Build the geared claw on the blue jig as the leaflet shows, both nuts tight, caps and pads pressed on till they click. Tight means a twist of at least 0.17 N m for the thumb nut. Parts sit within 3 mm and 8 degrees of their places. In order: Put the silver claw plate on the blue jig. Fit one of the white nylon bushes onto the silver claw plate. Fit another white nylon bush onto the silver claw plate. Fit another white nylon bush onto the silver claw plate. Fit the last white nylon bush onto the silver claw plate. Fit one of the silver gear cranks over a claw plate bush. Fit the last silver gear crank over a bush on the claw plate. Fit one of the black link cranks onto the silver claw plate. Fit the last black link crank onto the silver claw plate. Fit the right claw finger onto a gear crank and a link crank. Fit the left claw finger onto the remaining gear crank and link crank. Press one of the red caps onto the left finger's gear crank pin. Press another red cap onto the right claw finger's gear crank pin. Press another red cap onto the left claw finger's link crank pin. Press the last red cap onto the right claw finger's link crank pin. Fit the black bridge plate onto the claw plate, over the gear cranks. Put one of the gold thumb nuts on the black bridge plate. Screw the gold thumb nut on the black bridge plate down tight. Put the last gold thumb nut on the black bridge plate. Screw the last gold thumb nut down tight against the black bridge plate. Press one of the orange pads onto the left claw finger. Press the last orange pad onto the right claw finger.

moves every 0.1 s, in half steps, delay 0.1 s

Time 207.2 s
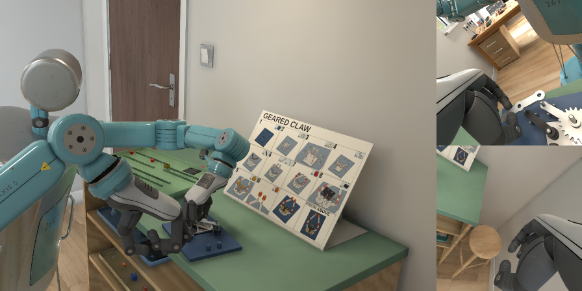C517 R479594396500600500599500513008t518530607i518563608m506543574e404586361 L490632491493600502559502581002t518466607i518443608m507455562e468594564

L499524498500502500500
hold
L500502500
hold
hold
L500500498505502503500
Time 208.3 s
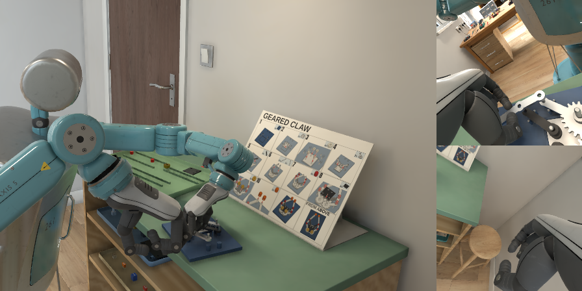C517 R479594397500600500599500513008t518530607i518563608m506543574e404587361 L490637490489599507562501578002t518466607i518443608m507455562e469596558

L500508500
hold
hold
hold
L500504500
L500510500
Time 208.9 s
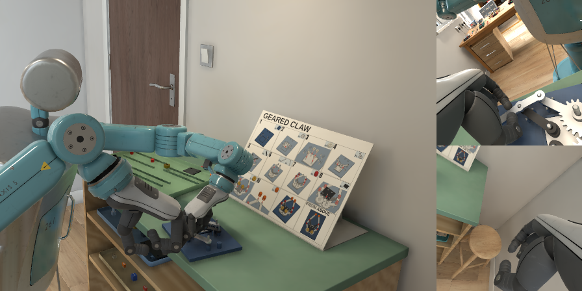C517 R479594397500600500599500513008t518530607i518563608m506543574e404587361 L490638490490599507562501579002t518466607i518443608m507455562e469597558

L500512500500498500500
L500512500
hold
hold
Lt501493497i502508495
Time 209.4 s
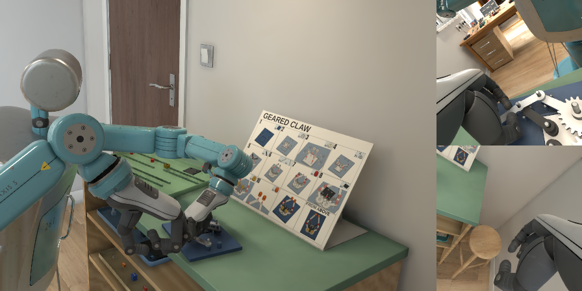C517 R479594397500600500599500513008t518530607i518563608m506543574e404587361 L490640490490599507561501579002t518466607i518443608m507455562e469598558

Lt500498499i500503498
Lt500501500i500499500
Lt500502500
L500500500t500502500i500497500
Lt500503500
Lt500504500i499496500
Lt500502500i499496500m500501505
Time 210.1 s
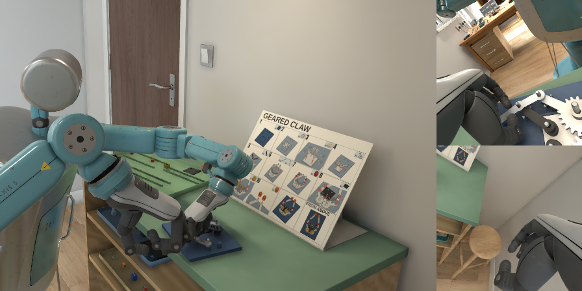C517 R479594397500600500599500513008t518530607i518563608m506543574e404587361 L490640490490599507561501579006t518469606i518441608m507455562e469598558

Lt499500500m500501506
Lt500499500m500500506
L500498500m500500506
L500484500m500501505
L500468500m500500502
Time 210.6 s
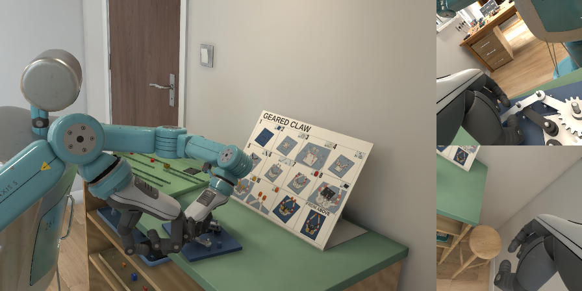C517 R479594397500600500599500513008t518530607i518563608m506543574e404587361 L490640490490599507561501579008t517470606i518437608m507456571e469598559

L500454500m500500502
L500448500e502466492
L500454500
L500464500m500500501
L500480500
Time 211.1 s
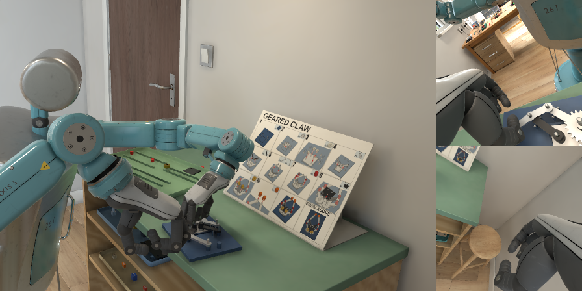C517 R479594397500600500599500513008t518530607i518563608m506543574e404586361 L490629490490599507561501579008t518470606i518437608m507456573e469592558

hold
hold
hold
L500486500
L500470500
L500456500
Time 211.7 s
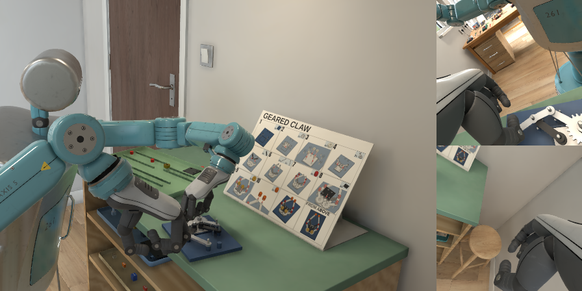C517 R479594397500600500599500513008t518530607i518563608m506543574e404586361 L490625490490599507561501579008t518470606i518437608m507456574e469590557

L500452498
L500456500
L500466500
L500482500
hold
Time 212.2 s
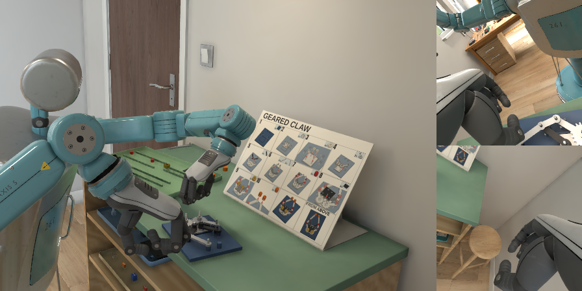C517 R479594397500600500599500513008t518530607i518563608m506543574e404586361 L490615490490599507561501579008t518470606i518437608m507456574e468585555

hold
hold
B502500504
B506499514
B512499528
B518499543
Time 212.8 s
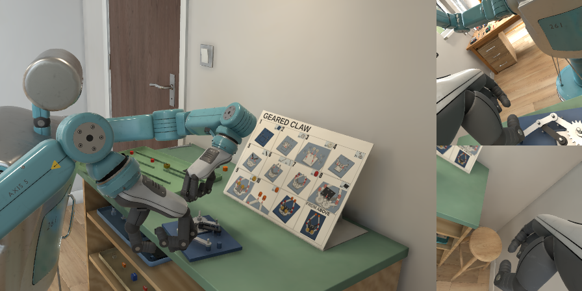C517 R483594400501600500599499516008t518530607i518563608m506543574e407586362 L492614493490599507559501581008t518470606i518437608m507456574e468585557

B523499555
B527498564
B529498569
B530499571
B529499570
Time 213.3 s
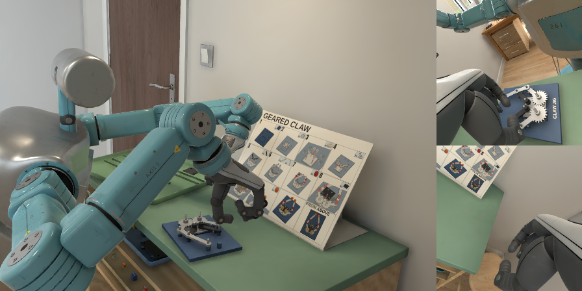C517 R516594430500600500592500538008t518530607i518563608m506543574e447586375 L503614524488599504539501592008t518470606i518437608m507456574e466585578

B527499566
B523499558
B519499547
B514499533
B508500518
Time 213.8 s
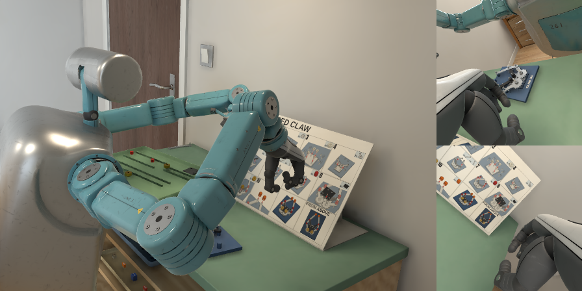C517 R538594464500600500583500556008t518530607i518563608m506543574e486586399 L506614553488599501520501598008t518470606i518437608m507456574e458585601

hold
hold
hold
hold
hold
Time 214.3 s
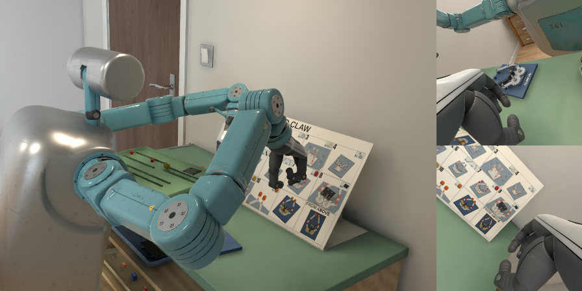C517 R540594469500600500581500559008t518530607i518563608m506543574e491586403 L506614557488599501517501599008t518470606i518437608m507456574e456585604

hold
L492498512500492500500
L484494523501484499500
L476492538503474497500
L469488545504470498500
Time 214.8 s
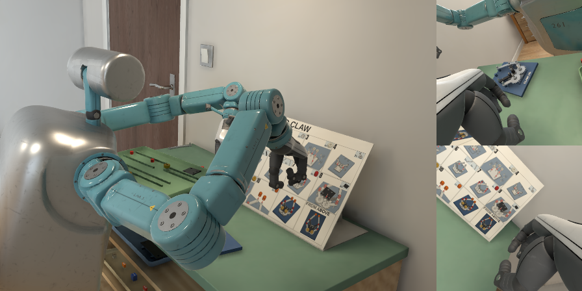C517 R541594470500600500581500559008t518530607i518563608m506543574e491587403 L504614561488599501509500600008t518470606i518437608m507456574e454585608

L466488553504464498500
L464486554503462497500e432490571
L463486555503462497500
L462486557501462499500
L463488558503462500500
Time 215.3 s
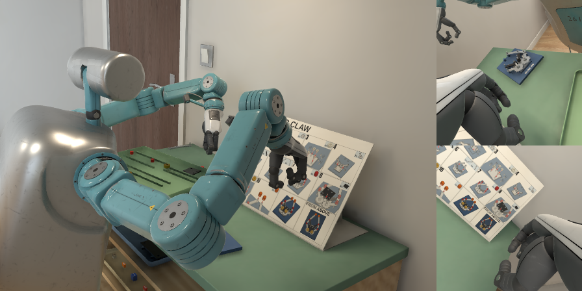C517 R540594470500600500581500559008t518530607i518563608m506543574e491586403 L495610574490600501476497597008t518470606i518437608m507456574e438583626

L464488557504462498500
L463486555503462497500
L463486555503462497500e425488535
L464486557503462497500
L464488557504462498500
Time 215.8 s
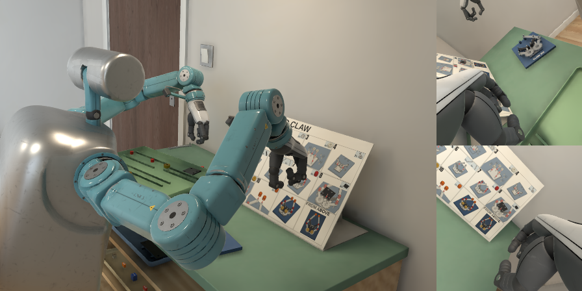C517 R540594470500600500581500559008t518530607i518563608m506543574e491587403 L485607589493600501444495583008t518470606i518437608m507456574e419582638

L462488557501460499500
L462486557501460499500
L463486555503462497500
L464488557504462498500
L464488557501462499500
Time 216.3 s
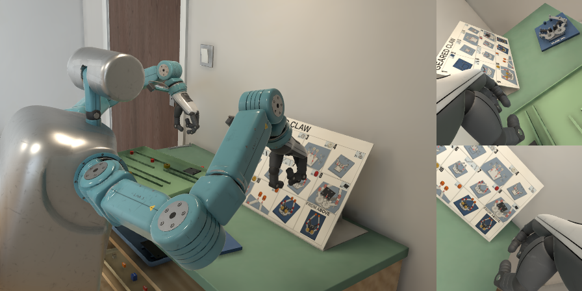C517 R540594470500600500581500559008t518530607i518563608m506543574e491587403 L476604604495600500418496558008t518470606i518437608m507456574e400582643

L464486557501462499500
L463486555501462499500e442500501
L463486555501462499500e442500498
L463488555501462499500
L464488557501460499500
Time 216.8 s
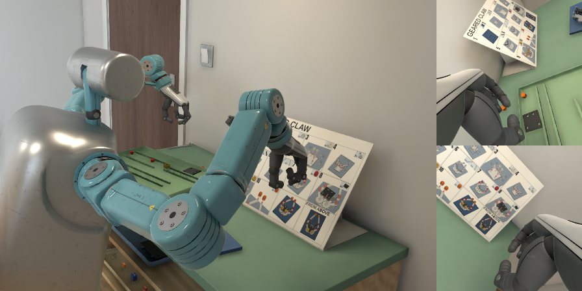C517 R541594470500600500581500559008t518530607i518563608m506543574e491586403 L467600617496600500404497529008t518470606i518437608m507456574e384583644

L464488557503460497500
L462486557503462497500
L462486557501462499500
L463486555501462499500
L467488551501464499500
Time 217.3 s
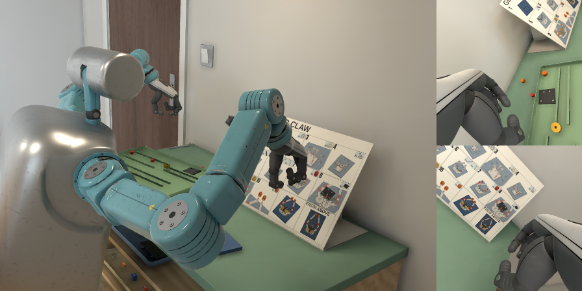C517 R540594470500600500581500559008t518530607i518563608m506543574e491586403 L456597634499600500400499491008t518470606i518437608m507456574e373585643

L469490545501468499500
L478492536500474500500
L484494526500482500500
L491496513
L496498504500496500500
